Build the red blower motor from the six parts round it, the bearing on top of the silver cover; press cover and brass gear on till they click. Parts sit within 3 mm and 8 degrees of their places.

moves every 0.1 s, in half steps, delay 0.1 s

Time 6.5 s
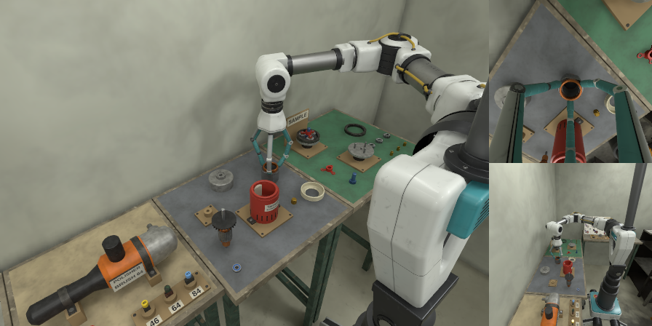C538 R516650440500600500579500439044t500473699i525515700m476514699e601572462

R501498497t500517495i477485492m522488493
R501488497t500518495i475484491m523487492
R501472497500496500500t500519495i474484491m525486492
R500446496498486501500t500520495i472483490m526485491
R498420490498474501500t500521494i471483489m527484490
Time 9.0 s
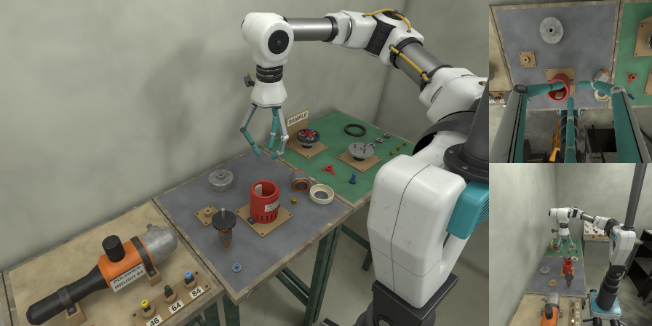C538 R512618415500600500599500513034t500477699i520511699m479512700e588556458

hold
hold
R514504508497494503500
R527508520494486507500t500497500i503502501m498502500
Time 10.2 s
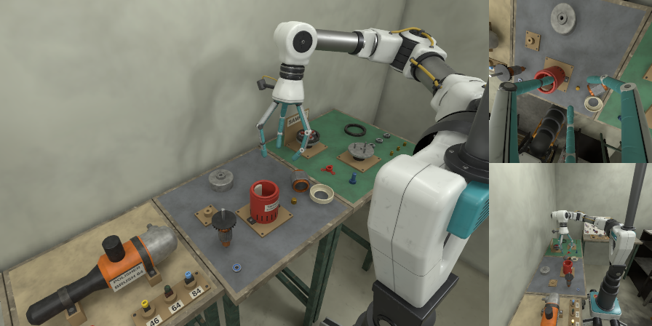C538 R521624423488597480587520545079t500454699i540523700m461523700e611570462

R525520522479456518500
R523520521479456518500
R523520521479456518500
R523520521479456518500
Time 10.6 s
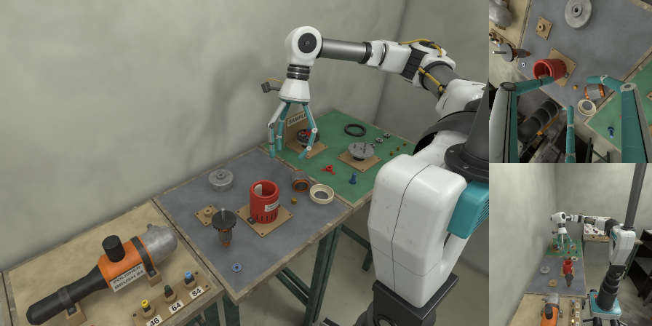C538 R525627426485592463569536562079t500454699i540523700m461523700e622579461

R523520521477456519500
R523522521477456519500
R521522522477456519500e517532494
R521522522479458518500
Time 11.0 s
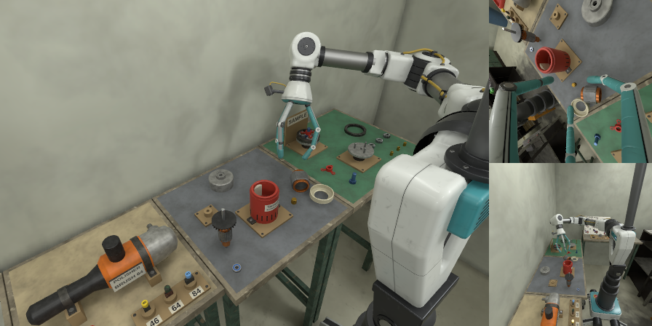C538 R529630429486585449549550571079t500454699i540523700m461523700e626585460

R520522520479458518500
R522524519479456518500
R523524521479456518500
R524526523477456519500
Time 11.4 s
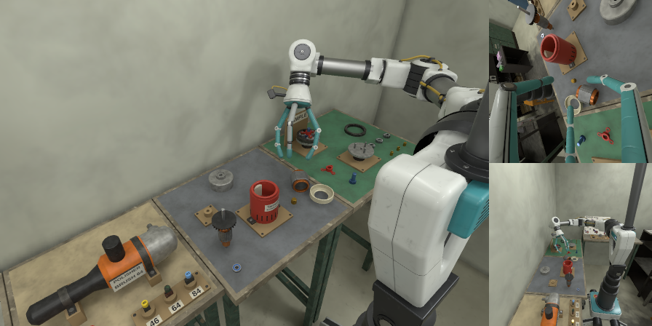C538 R532633431491578439530561573079t500454699i540523700m461523700e626588459

R526528524479456518500
R526530524479458518500
R527532522484464515500
R525532521487474511500
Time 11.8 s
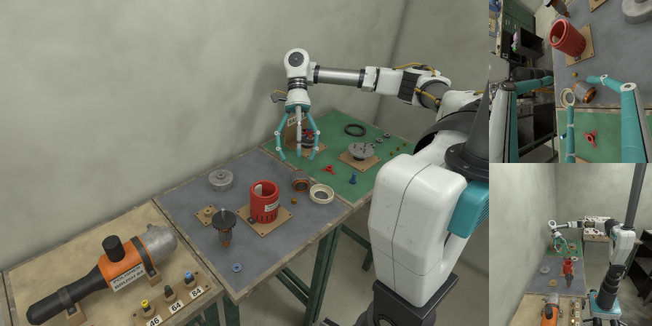C538 R537638435499569428504572569079t500454699i540523700m461523700e622594459

R518524513
R511514507
hold
R501500497
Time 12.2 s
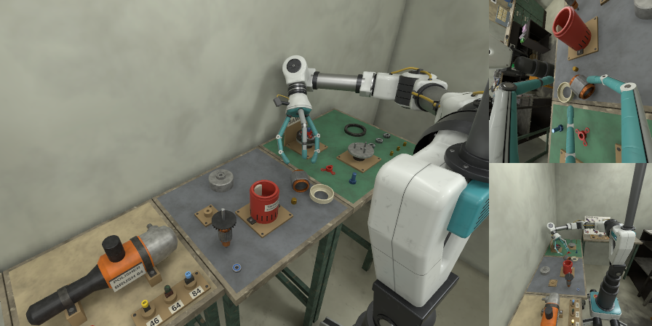C538 R539641437502567425498575567079t500454699i540523700m461523700e621596459

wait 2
R499514492
R497530486
R496546482
R495552481500502500500
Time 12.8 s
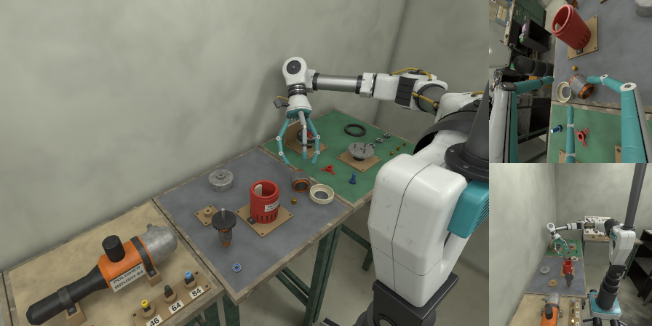C538 R539644436502567426498574567079t500454699i540523700m461523700e621598458

R497556482
R497556482
R501550485
R500542487e501510497
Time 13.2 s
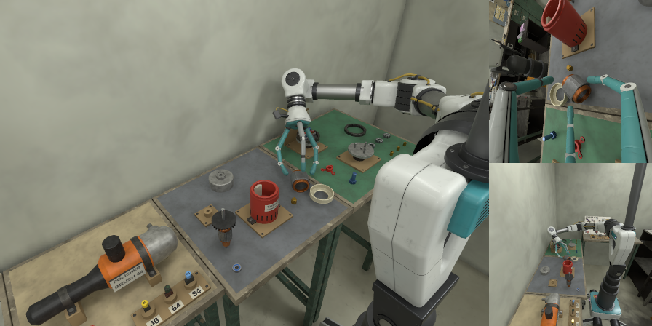C538 R539653434502567425498575567079t500454699i540523700m461523700e622602457

Re502504499
hold
hold
R501500497t500503500i497499500m503499500
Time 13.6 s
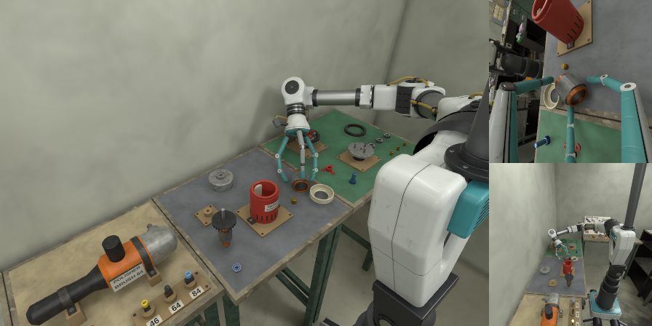C538 R539657433502567425498575567079t500454699i540523700m461523700e622602457

Rt500508500i492496500m507496500
Rt500512500i489494500m510494500
Rt500512500i489494500m511494500
Rt500502500i497498499m503498499
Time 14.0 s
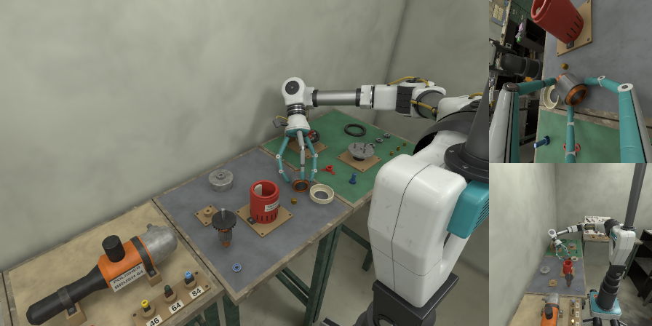C538 R539657433502567425498575567061t500463700i533519700m469518700e622602457

Rt500508498i487493497m510494497
Rt500516496i477487493m520488494
Rt500520495i473484492m525486493
R499498496
hold
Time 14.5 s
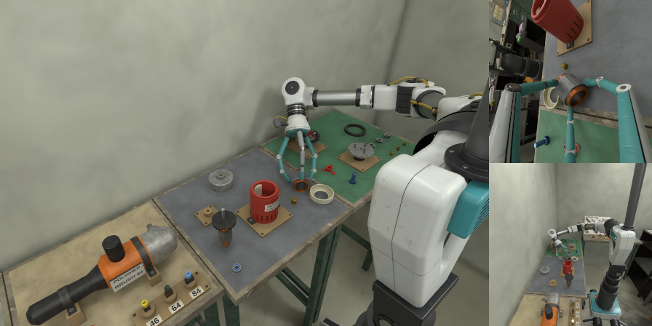C538 R539657433502566425498575566056t500466698i531517699m470516699e622602457

Rt500516496i474487492m525488492
hold
hold
R499482496
R499462496503498501500t500515497m526489492
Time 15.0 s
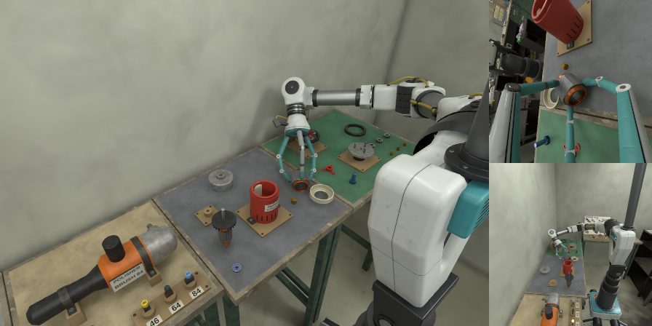C538 R539657433502566425499575566054t500468697i530517699m470516699e622602457

R494446496510490505500
R488438496518480513500t500510498i472488492m527490492
R484442497523472517500t500507499i470489492m528490492
R481450494527466520500t500506499i470489491
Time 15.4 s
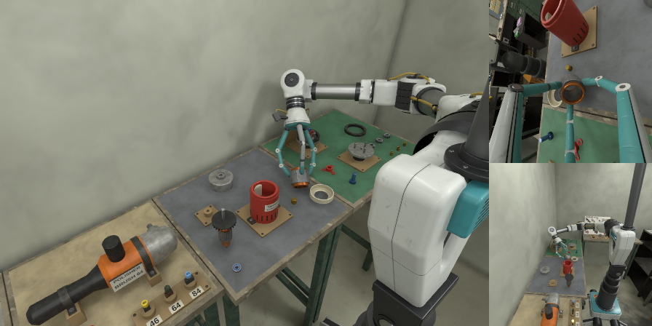C538 R538650433504572430490570571050t500474697i531515699m471516699e621598458

R480458497529464521500i470490491m529491492
R478464498530464523500i470491492
R477468496530462523500i470492492m529492492
R477472496530462523500m529493492
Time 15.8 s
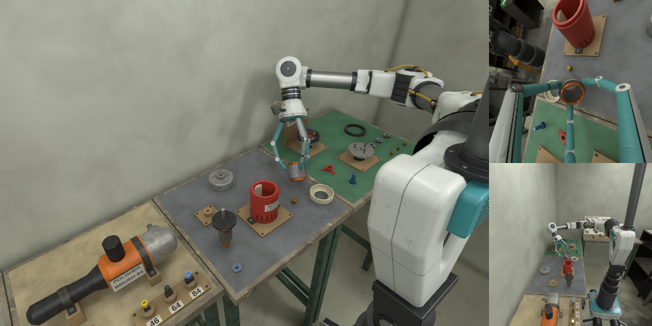C538 R535645434507582444468555577050t500474697i530516699m471516699e617593460

R477478496530462523500i470492492m528494493
R475480496530464523500t500505499
R475484496530464523500i470493492m529493492
R475486496530464523500t500504499i469492491m530493491
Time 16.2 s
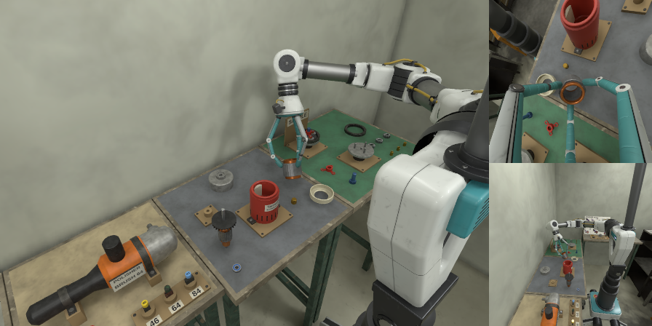C538 R532643434507590457449540576050t500475697i530517699m471517699e615591460

R475488496532464522500
R477490496532464522500t500503499i469492491
R478492498532464522500i469493492m529494492
R476494498530462523500i469493491m530494491e505482502
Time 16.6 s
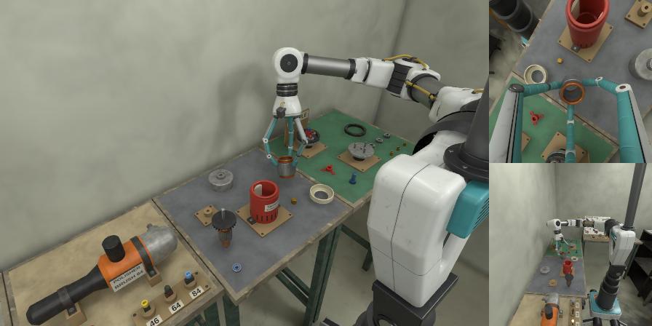C538 R527643436501597476429518568050t500474697i529517699m471517699e613587461

R476496498530462523500t500502500i468493491
R475498496530462523500
R475500496530464523500i469494491
R475504496530464523500m530493491
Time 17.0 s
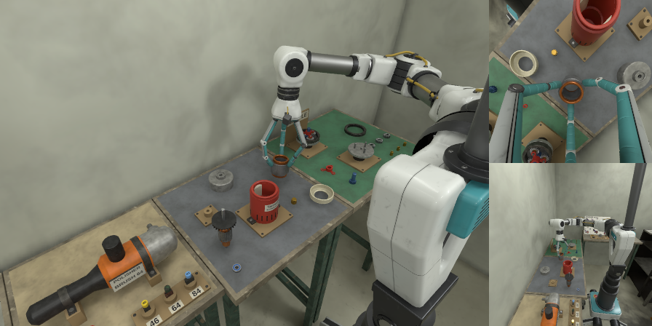C538 R523643437493599491416499554050t500473698i529517699m471517699e614585461

R476510498530464523500i468493490
R476516498529464521500i469494491m530494491
R480524499523472517500t500503499
R484526497515480511500i470494491
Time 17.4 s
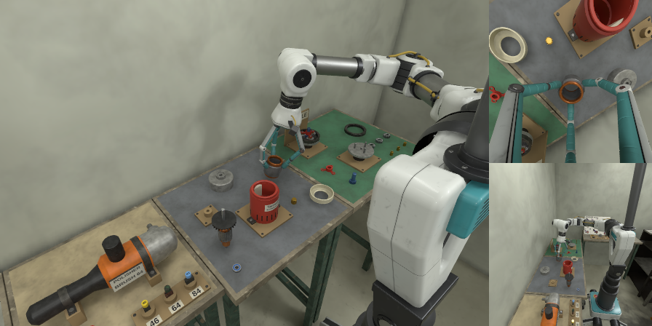C538 R518646438482598504409482536050t500472698i528517699m471517699e615586461

R491520499509490507500
R495510498i469494491m531494491
hold
Ri470494491m530494491
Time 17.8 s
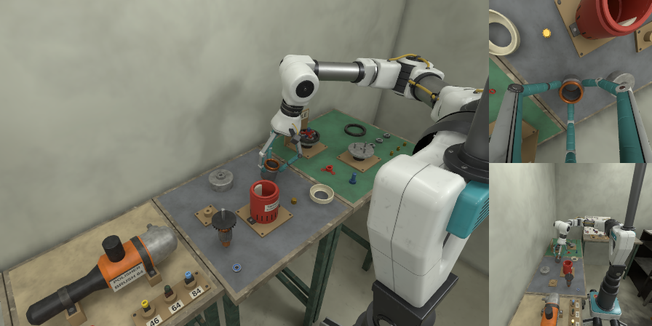C538 R517649438479598506408478531050t500472698i528517699m471517699e616587461

hold
hold
R496498500498500488500
R492500501493500477500
R485504501491500469500i469494491
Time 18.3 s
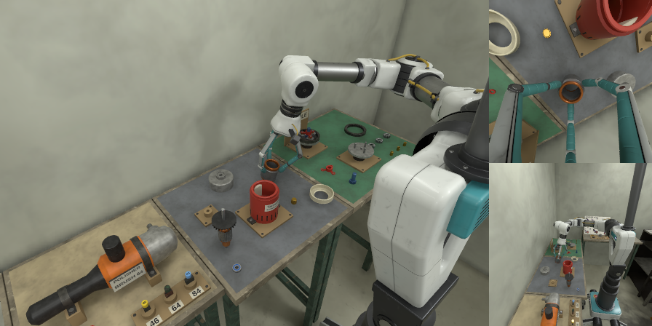C538 R517649438483598505407482531050t500472698i528517699m471517699e613587461

R483506500489500466500
R487510500492500473500i470494491
R491516499496500482500t500502499i478493494m522493494
Rt500501500i492498499m508498499
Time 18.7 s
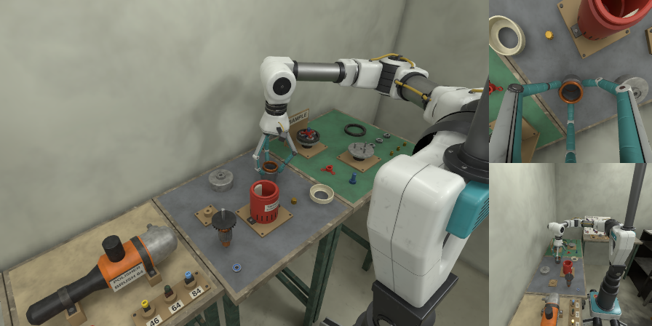C538 R516651438497600501405497532050t500472698i528517699m471517699e604587461

Rt500499500i500501500m500501500
R501500497t500499500i501501500m499501500
Rt500498500i501501500m499501500
Rt500497500i501501500m499501500
Rt500497501i502502500m498502500
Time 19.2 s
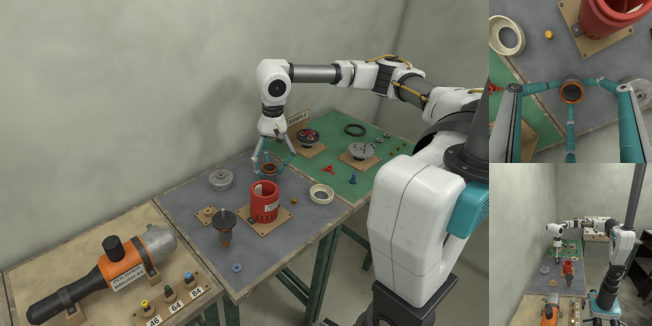C538 R516653438499600500405499532056t500469698i531518699m469518699e602587461

Rt500498500
Rt500497500i501501500m499500500
Rt500496501
R499496498499500498500t500496501
R499488498t500497501
R497482499i501500500
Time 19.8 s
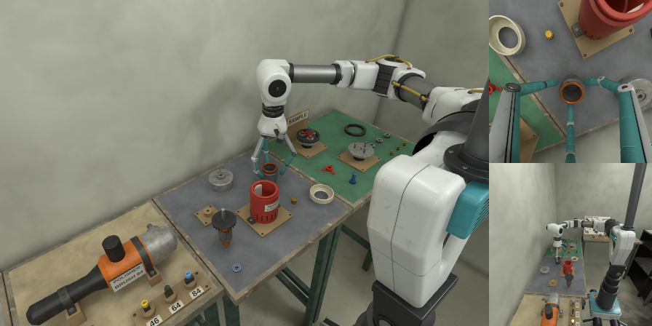C538 R516653439500600500405500532062t500464699i533520699m467519699e602587461

R497482499
Rt500499500
hold
R499496498
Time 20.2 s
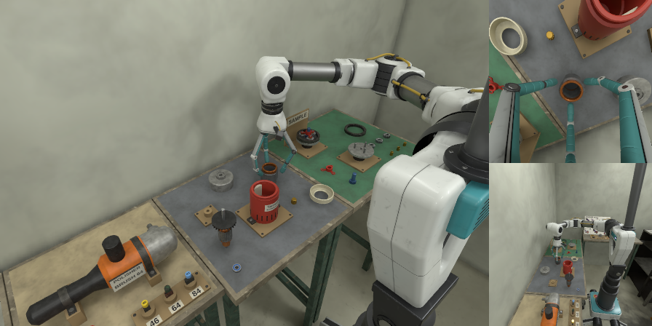C538 R516651439500600500405500532064t500462699i533520699m467519699e601586461

Rm499500500
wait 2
R497496497
Rt500502500i498499500m502499500
R496496495t500508500i493496500m507496500
Rt500511500i490494500m510494500
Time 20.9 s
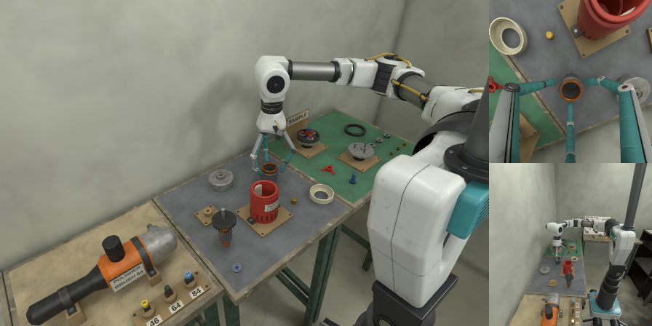C538 R515650439500600500405500532058t500465699i531518699m469518699e600586461

Rt500511500i490494500m510494500
Rt500501499i497498499m503498499
Rt500504498i494496498m508496498
R499500498t500510498i489493497m512493497
Rt500511498i488493497m513493497
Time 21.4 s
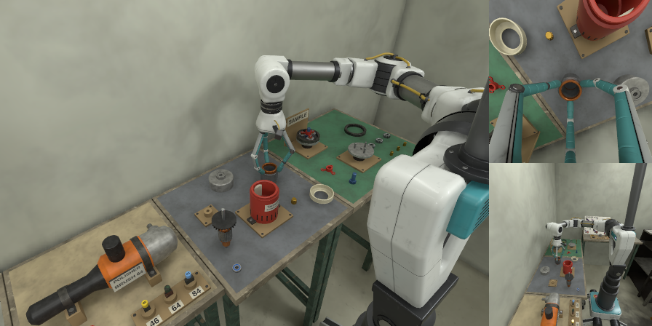C538 R515650438500600500405500532045t500472699i525514699m474514699e600586461

Rt500511498i487492497m515492497
Rt500512497i485491496m517491496
Rt500513497i484490496m518490495
Rt500515497i482490495m519489495
Rt500516496i480489494m521488494
R499498498t500517495i479489493m522488493
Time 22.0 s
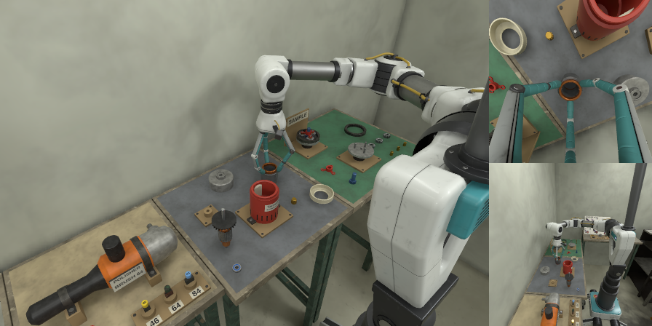C538 R515650438500600500405500532044t500472699i525514699m475514699e600586461

R499488498t500518495i478488493m523487492
R499474498500502500500t500519495i476487492m525486492
R498448494500506500500t500519495i475486492m526485491
R498420488500514500500t500520495i474485491m527484491
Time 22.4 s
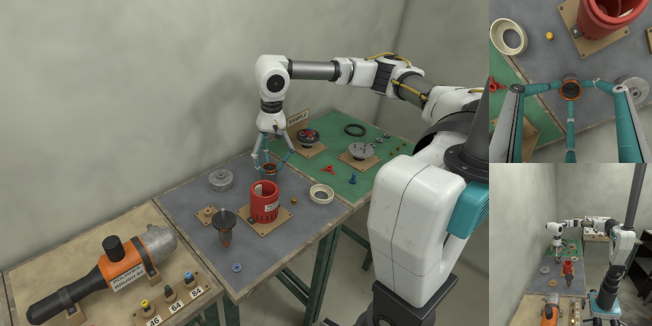C538 R515649439500600500405500532043t500473698i524514699m475515699e600585461

R495398476501522502500t500521494i473484490m528483490
R494384462502530499500t500522493i471483489m529482489e481432501
R491386441500536500500t500523493i470482489m531481488e471418498
R488394423502540499500t500524493i469482488m532480488e466416496
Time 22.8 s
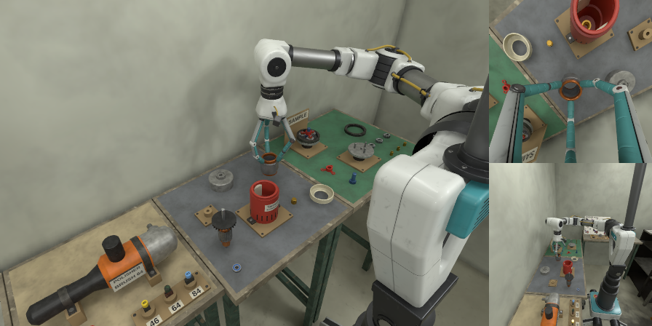C538 R515634435500600500410500543043t500474698i524514699m475515699e597576461

R486410405500542500500t500525492i467481487m533479486e458416490
R484424395500542500500t500526492i466480486m534478486e452422486
R483440385500540500500e444434482
R483454380500538500500
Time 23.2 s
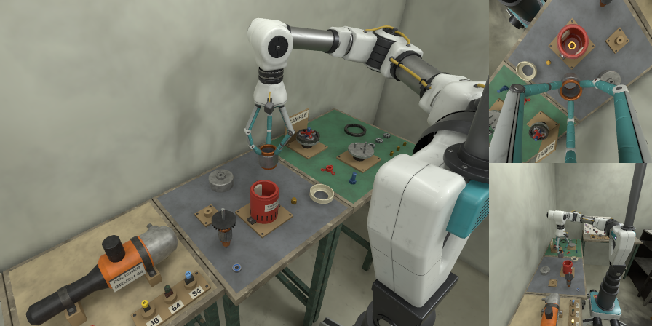C538 R512621422500600500421500562042t500474698i524514699m475515699e589563459

R483472387500534500500
R485488397499528498500
R489506425
R494516449498510501500
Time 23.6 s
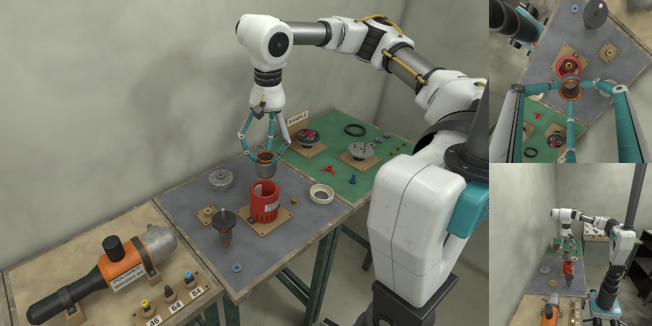C538 R510617405500600501434500575042t500474698i524514699m475515699e579559456

R498516473
hold
hold
hold
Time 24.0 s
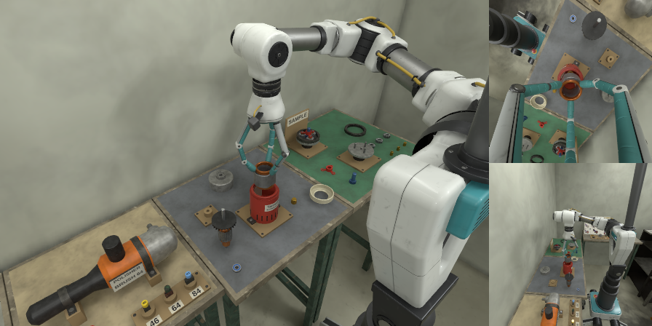C538 R509620401500600500436500577042t500474698i524514699m475515699e578561456

hold
R501508497501500502500
R501520497502498506500
R501530497
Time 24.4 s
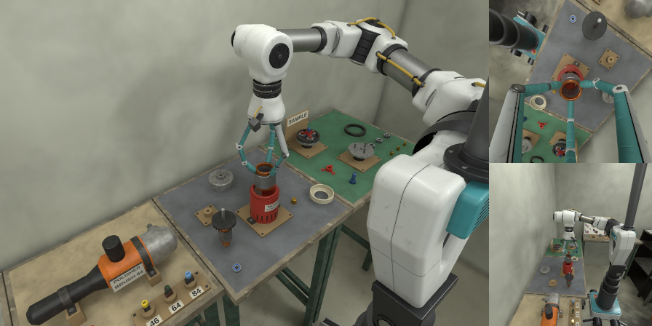C538 R509621401499600500436499576042t500474698i524514699m475515699e578561456

R501534497
R501536497
R501538497
R501538497
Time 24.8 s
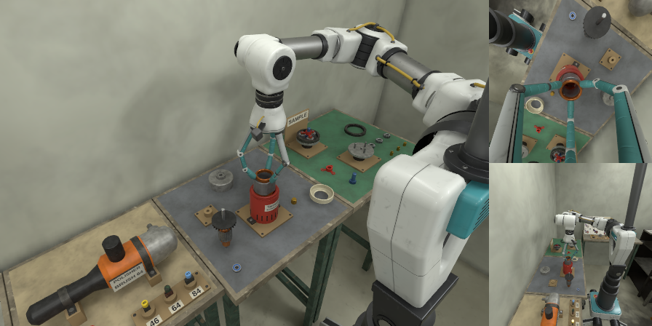C538 R509627401497600501435498576042t500474698i524514699m475515699e579565457

R501540497
R499536496
R500532496i467479486m535478485
hold
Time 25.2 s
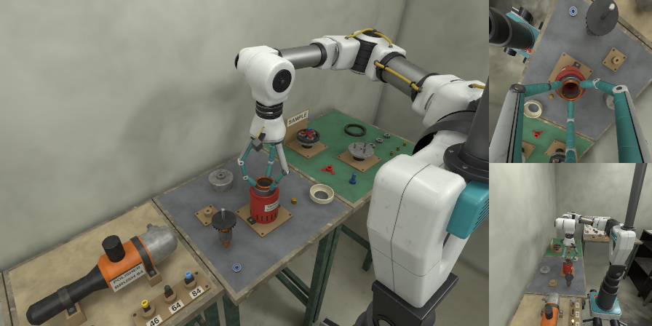C538 R509634401497600501435498576042t500474698i524514699m475515699e579568457

R501508497
hold
hold
hold
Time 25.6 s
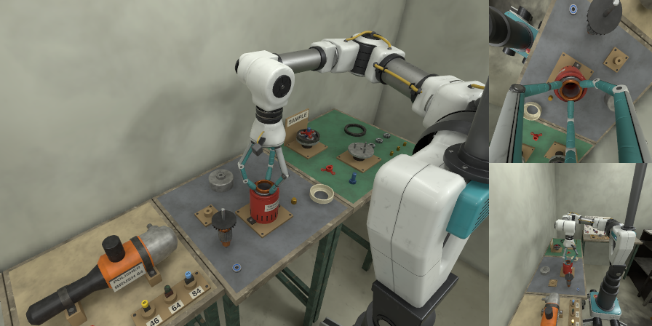C538 R509635401497600501435498576042t500474698i524514699m475515699e579569457

R499498496t500520494i474484490m527484490
Rt500507499i491494498m509494498
Rt500499500i501500500m499500500
Rt500499500i501501500m499501500
R501496497t500499500i501501500m499501500
R501498497t500495500i504503500m496502500
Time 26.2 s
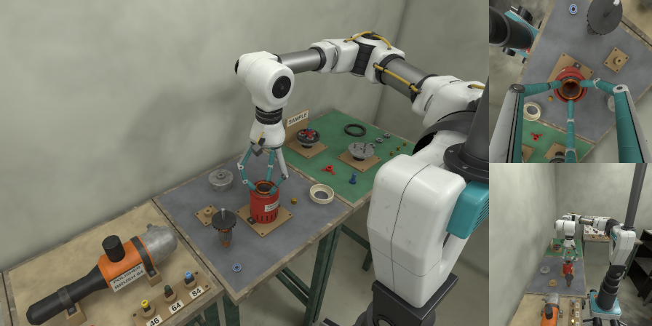C538 R509635401497600501435498576045t500473698i525515699m474515699e579569457

Rt500492501i506503500m495503500
hold
Rt500496501m498501500
Rm499500500
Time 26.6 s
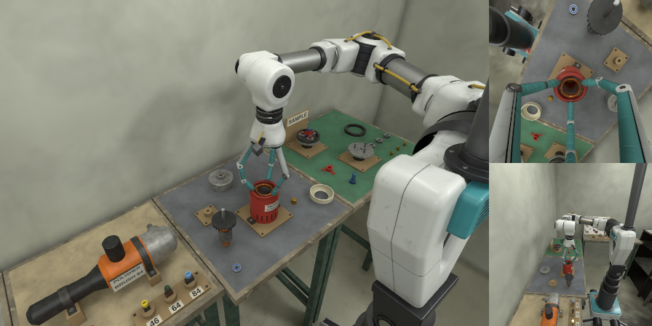C538 R510635401497600501435498576058t500465699i531518699m469518699e579569457

R499496498
R499484498
R502472499t500497500i503501500m497501500
R518464504500502500500t500492500i508504500m493504500
R541466512t500488500i511506500m489506500
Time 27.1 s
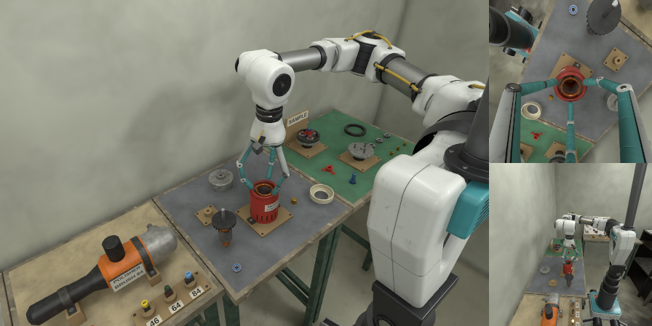C538 R510633401497600501435498576063t500462700i533519699m467519699e580568457

R576478527499504498500e588490523
R606494539499506498500
R629512548499508498500
R639526553500508496500
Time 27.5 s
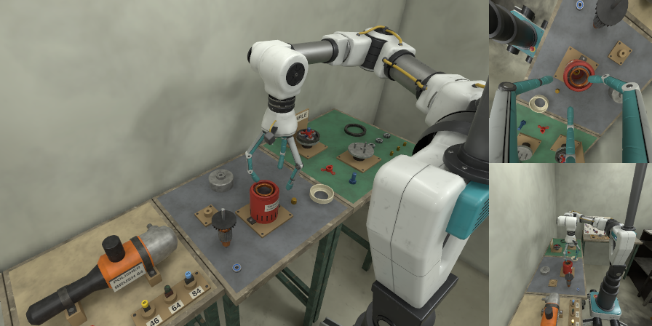C538 R521630405497600500437498578084t500451700i542524699m458524699e595567461

R641536552500508496500
R638546549500508496500
R623558544
R603566534499506496500e642532479
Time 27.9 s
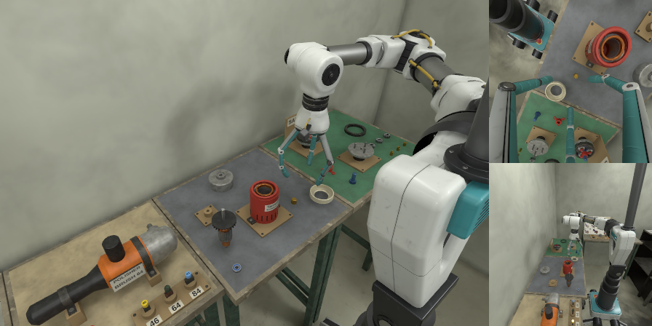C538 R543636414499600500440499580085t500451700i542524699m458524699e621572461

R570566523
R541556512
R518538504501502497500
R504520500
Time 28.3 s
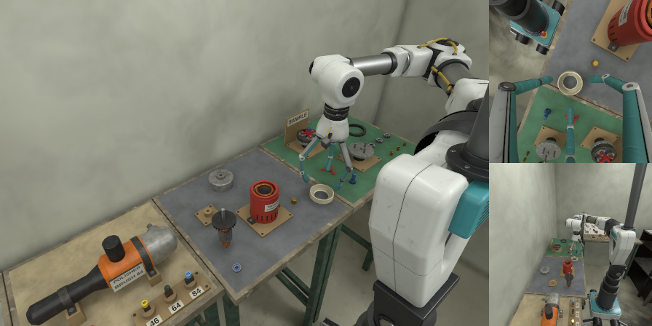C538 R554645418500600499442500581085t500451700i542524699m458524699e632576459

hold
hold
hold
hold
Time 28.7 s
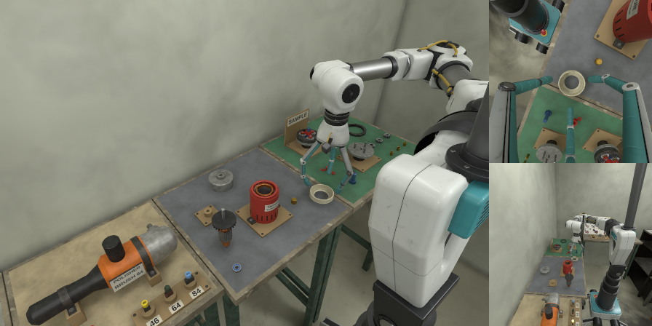C538 R554648418500600500442500582085t500451700i542524699m458524699e632577459

R497518499
R496536500
R496554500
R497560499
R499554498
